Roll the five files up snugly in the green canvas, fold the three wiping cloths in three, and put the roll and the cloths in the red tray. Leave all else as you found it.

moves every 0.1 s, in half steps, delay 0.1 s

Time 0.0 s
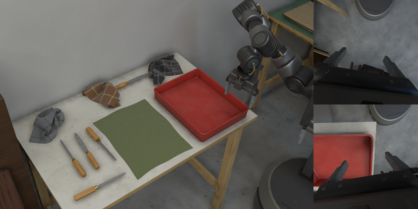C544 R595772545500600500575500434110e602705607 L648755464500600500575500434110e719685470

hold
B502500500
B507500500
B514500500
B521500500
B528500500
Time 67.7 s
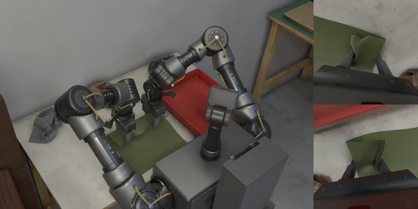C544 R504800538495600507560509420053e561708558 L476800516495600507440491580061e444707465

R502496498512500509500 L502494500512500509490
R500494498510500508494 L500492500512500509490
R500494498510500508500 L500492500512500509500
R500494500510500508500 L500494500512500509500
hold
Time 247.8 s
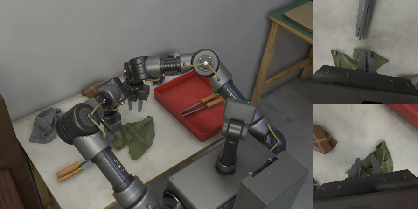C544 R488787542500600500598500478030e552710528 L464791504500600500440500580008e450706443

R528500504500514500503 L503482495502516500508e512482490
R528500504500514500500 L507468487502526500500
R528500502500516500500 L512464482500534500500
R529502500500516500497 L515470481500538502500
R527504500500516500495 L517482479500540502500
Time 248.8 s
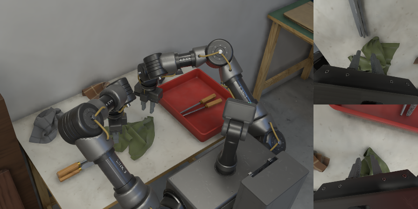C544 R501789543499600500588501453028e565709539 L471783497500600501487499599030e454698436

R515516495498510500500 L536498484498538500500
R512512494500508500500 L538498488500538500500e515486495
R509510498500506500500 L536500487500538500500e515486495
R504504499 L533500489500540500500
L531502491500540500500
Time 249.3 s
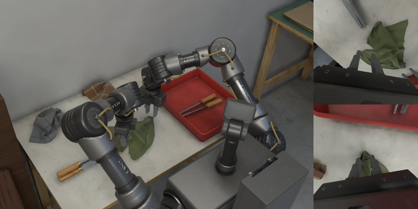C544 R505793542500600500584500446028e567710542 L480783493499600501522500598030e457695435

L528510492500538500500
R500500500 L528516494500538500500
L528524494498538500500
L526528495498538500500
L523530497500536498500
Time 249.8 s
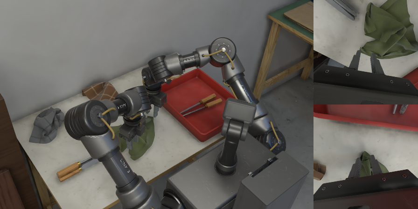C544 R505793542499600500584500445028e568710543 L487786492499600500553500584030e459695437

L521528499500532498500
L517524498500526500500e507502516
L513516499500518500500
L508508500502510500500
hold
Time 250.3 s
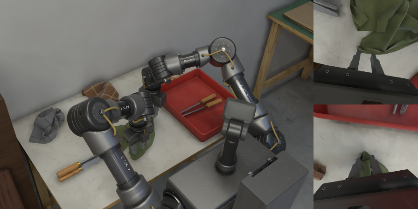C544 R505793542499600500584500445028e568710543 L492793491500600500573500568030e460696441

L500500500500500500500
hold
hold
R500506500500500500503 L500506498
R500512498500500500496 L500512498
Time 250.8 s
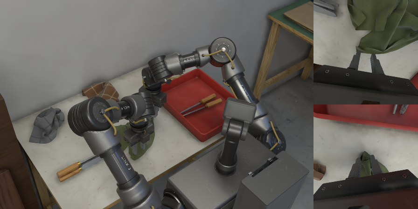C544 R505793542499600500584500445028e568710543 L493793491500600501574500567030e460697442

R500522498 L502522500
R500528500 L502526500
R500530500 L502528498
R500526500 L500526500
R500520500 L500522500
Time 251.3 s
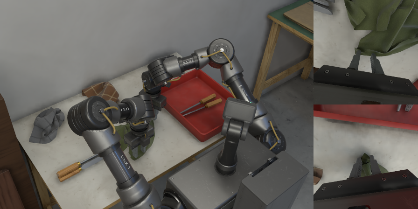C544 R505798542500600500584500445024e567713545 L493798491500600500574500567030e459699445

R500516500 L500516500
hold
hold
R500506500500500498500
R500504500500500498495 L500504500500500500494
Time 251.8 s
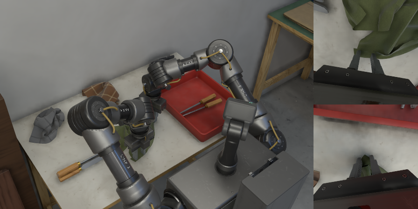C544 R505801542499600500584501445024e566715546 L493801491500600501574500567030e458701447

hold
L500504500500500498494
hold
hold
hold
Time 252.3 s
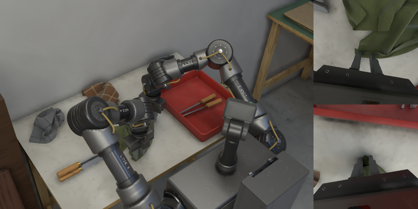C544 R505801542499600500584500445019e566715546 L493801491500600501574500567024e458701446

R500506500500500500496 L500506500500500500495
hold
hold
hold
R500506500498500498496 L500504500500500500494
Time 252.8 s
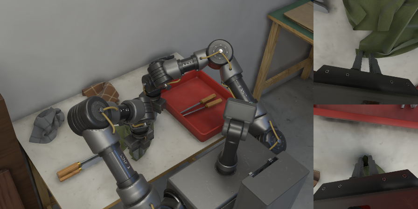C544 R505801542499600500583501445016e566715546 L493801491499600501574500567020e458701447

hold
hold
hold
R502506500500500500497 L502504502500502498495
R502506500500500500497
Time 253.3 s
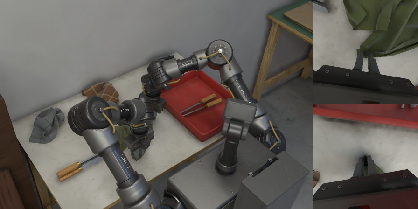C544 R505801542500600500583500445012e566715546 L493801491499600501574500567014e458701447

L500504500
hold
R500506500500498498497 L500506500500500500497
hold
R500506500500500498504 L500504500498500500503
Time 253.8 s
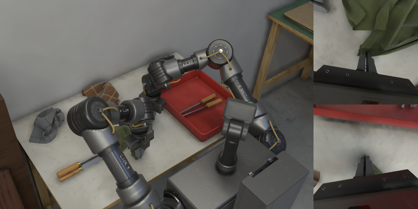C544 R505801541499600500584501445003e566715546 L493801491500600501574500567004e458701446

hold
R500506502500500500495 L500506500500500500495
hold
hold
hold
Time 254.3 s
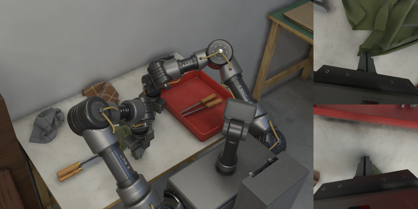C544 R505801541499600500584501445002e566715546 L493801491500600501574500567002e458701447

hold
hold
L498504500498500500500
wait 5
R500490500500502498500 L498490502
R500474498500504498500 L497474503
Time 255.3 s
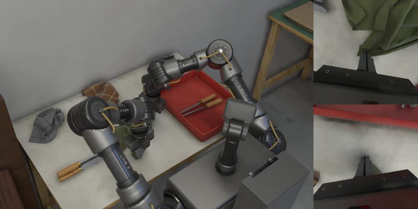C544 R505801541499600500584501445002e566715546 L493801491500600501574500567002e458701447

R500450498500508500500 L494452507e514472474
R504434499500510502500 L492436508
R506424501502514502500 L487426511503500503500
R507424506503516503500e521456472 L482424516505502503500
R508424508505520503500e525446463 L475424519505502505500
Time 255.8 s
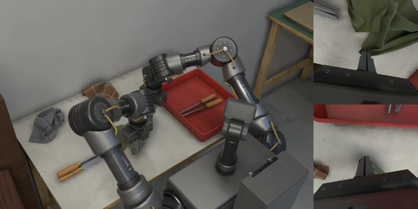C544 R505789541499600500579501439002e569709542 L491789493499600501574500567002e461695440

R511426507507520506500e529446461 L473426521507504506500
R511426507508520508500e530456468 L472426523508504508500
R512428509508520508500e527462469 L472428524508504508500
R508428510507520506500e525460461 L473428527508502508500
R506430510507520506500e520458455 L473428529509502506500
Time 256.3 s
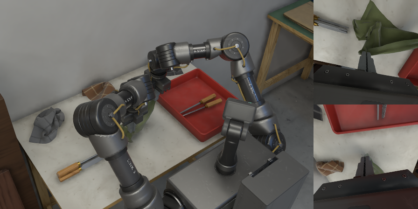C544 R508770543494600507567509427002e576697534 L485770498495600508576499564002e467688432

R502430509506520508500e515466458 L473430529509502506500
R501430513508520510500 L473432531508502508500e526490502
R498432516508518510500 L472432535508502508500
R496434518508518510500 L471432537508502508500
R494434517508518510500 L470432534508502508500
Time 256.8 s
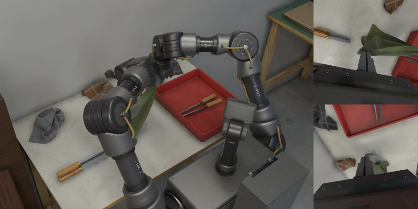C544 R509752546488598514553518417002e580688524 L478752506489598515578499563002e475684431

R494432517508518510500 L472432535510502508500
R494432517508516510500 L471434537510502508500
R492434517508516510500e494482456 L471434539512502511500e536498522
R492434519510516512500e496482452 L471434539512502511500e535500526
R490434518511514513500 L473434537512502511500
